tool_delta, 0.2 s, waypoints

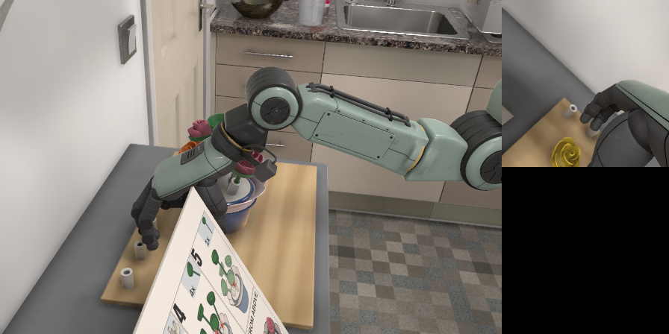R -80 515 621, 0 100 0, -100 0 -4, 76, tips 20 8 149, 31 103 150, 8 104 150, -13 49 80. Camera 603, 3 52 85, 100 -5 0

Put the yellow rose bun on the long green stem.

R500499500500500500500t500500500i500500500m500500500r500500500
